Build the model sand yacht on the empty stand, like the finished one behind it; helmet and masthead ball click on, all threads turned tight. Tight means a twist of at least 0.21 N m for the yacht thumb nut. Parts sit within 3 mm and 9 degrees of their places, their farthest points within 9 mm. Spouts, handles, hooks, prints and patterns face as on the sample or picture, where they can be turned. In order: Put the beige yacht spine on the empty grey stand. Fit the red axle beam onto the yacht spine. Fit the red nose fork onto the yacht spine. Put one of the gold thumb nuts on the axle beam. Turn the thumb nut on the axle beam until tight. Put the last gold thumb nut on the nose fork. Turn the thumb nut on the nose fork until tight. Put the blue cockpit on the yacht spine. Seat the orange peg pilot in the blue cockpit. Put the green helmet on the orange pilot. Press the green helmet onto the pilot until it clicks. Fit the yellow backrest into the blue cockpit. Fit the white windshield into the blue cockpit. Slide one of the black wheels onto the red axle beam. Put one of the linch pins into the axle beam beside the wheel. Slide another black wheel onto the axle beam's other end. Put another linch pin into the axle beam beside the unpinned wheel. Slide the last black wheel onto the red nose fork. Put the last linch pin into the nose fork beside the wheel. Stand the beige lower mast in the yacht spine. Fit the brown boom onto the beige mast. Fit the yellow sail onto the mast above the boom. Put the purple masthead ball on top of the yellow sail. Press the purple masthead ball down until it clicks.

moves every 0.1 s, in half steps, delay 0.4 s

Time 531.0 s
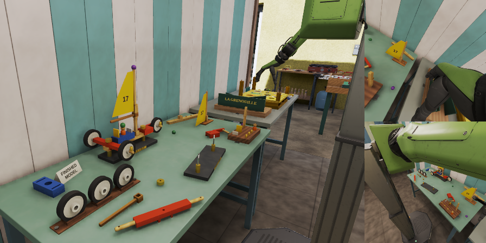C518 R628548628500600500423500564096t515488623i521606624m504606625r487607622e686442591

hold
E490497
E466489
E432477
E399466
E378460
E374459
E388463
E418473
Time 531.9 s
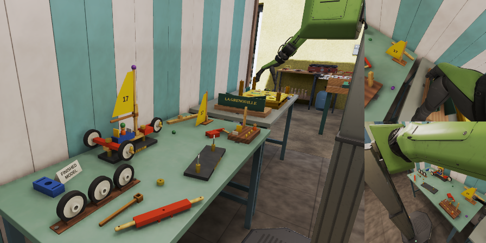C518 R628548628500600500423500564096t515488623i521606624m504606625r487607622e686442591

hold
hold
hold
hold
hold
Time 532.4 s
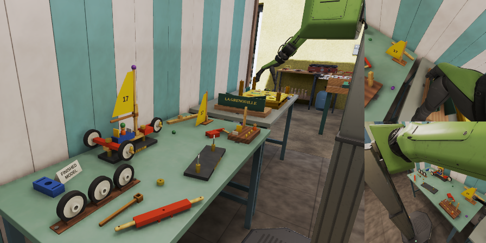C518 R628548628500600500423500564096t515488623i521606624m504606625r487607622e686442591

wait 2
R496496500499494502500
R492494498498490503500
R488496481502496504500
R484500463507504504500
R486502452509510501500
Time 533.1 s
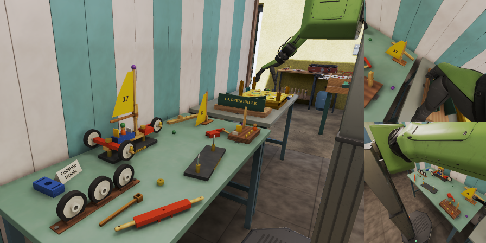C518 R628548628500600500423500564096t515488623i521606624m504606625r487607622e686442591

R493500452510516499500
R497498454511518497500
R501492454511520497500
R503488455509520496500
R508484454509520496500
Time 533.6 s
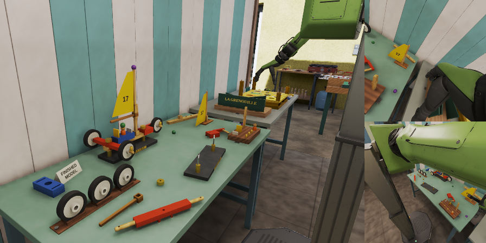C518 R625548622498600503423496564096t515488623i521606624m504606625r487607622e690444590

R513480454510520494500
R515476455510520494500
R516474461507520495500
R516476465507518495500
R512482475505512496500
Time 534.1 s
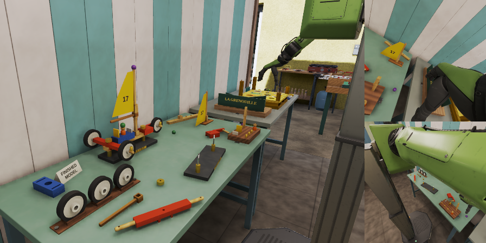C518 R626545610502599513435491576096t515488623i521606624m504606625r487607622e695449587

R510486483504508498500
R505492491
R502498497
hold
hold
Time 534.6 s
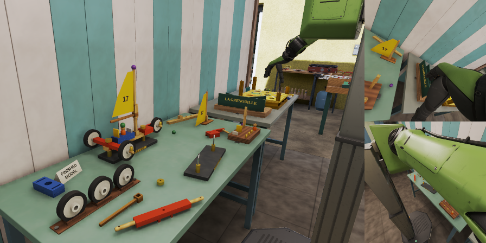C518 R629540601508598519447488584096t515488623i521606624m504606625r487607622e698452584

hold
Rr500499500
Ri501500500m501500500r500480501
Ri502500500m502500500r501448487
Ri502500500r502438457
Rr502459447
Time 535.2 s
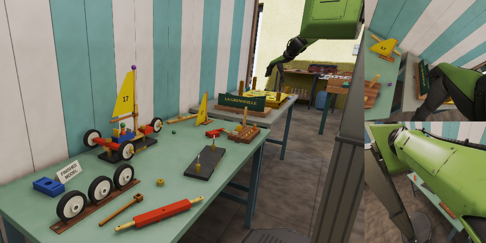C518 R630538599509598520449487585096t515488623i521606624m504606625r487607622e699453584

Rr502486461
Rr501498487
Rr500500495
B500500501
B504500508
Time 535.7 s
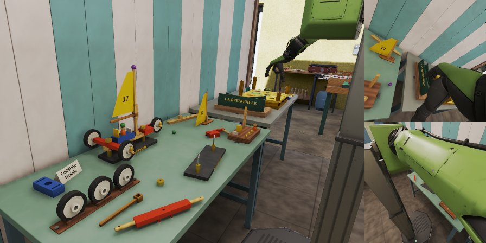C518 R630538599509598520449487585096t515488623i523605624m506606625r489541583e699453584

B511500520
R497500501 B520501536
B527501550
R491502503 B533502560
B538502568
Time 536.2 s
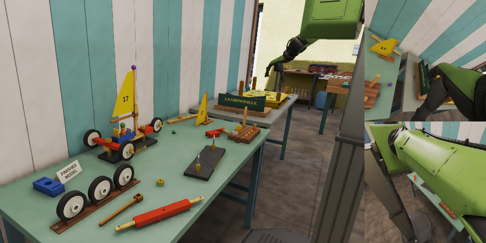C518 R630538599509598520449487585096t515488623i523606624m506606625r490540567e698453584

B540503573
B541503575
B540503572
R499498499 B538502567
B534502560
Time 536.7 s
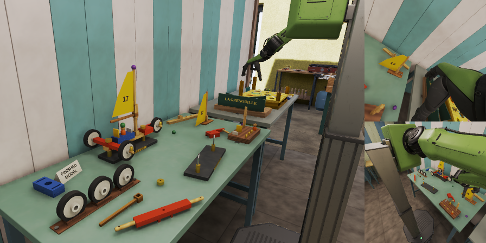C518 R594538605505598521434487574096t515488623i523606624m506606625r490540566e664453602

B528502551
B521501538
R506498499 B513501522
hold
R507498501
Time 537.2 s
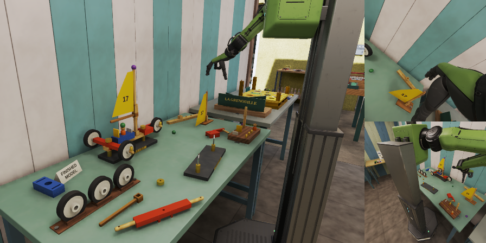C518 R543538601500598522417488554096t515488623i523606624m506606625r490540566e611452617

R504498500500500500500
hold
hold
R497502499
hold
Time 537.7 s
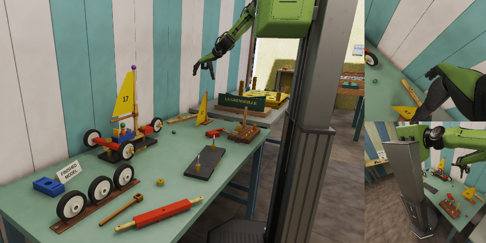C518 R529538597498598522413488548096t515488623i523606624m506606625r490540566e596453618

hold
hold
hold
hold
R500504500e500504500
